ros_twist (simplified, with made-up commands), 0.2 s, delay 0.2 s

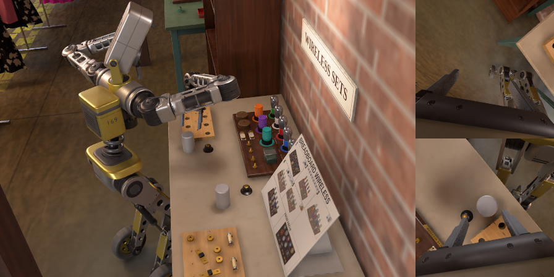R 269 -140 120, -29 -16 -94, -49 87 0, 74. L 290 370 192, 0 0 -100, 0 -100 0, 110. Base. Camera -650 -1531 1216, 48 66 -58, 78 -63 -7

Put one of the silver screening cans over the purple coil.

right_twist: {linear: {x: -0.004, y: 0.002, z: 0.002}, angular: {x: 0.00, y: 0.00, z: 0.00}}
right_gripper: {position: 0.074}
left_twist: {linear: {x: 0.000, y: 0.000, z: 0.000}, angular: {x: 0.00, y: 0.00, z: 0.00}}
left_gripper: {position: 0.110}
cmd_vel: {linear: {x: 0.000, y: 0.000}, angular: {z: 0.00}}
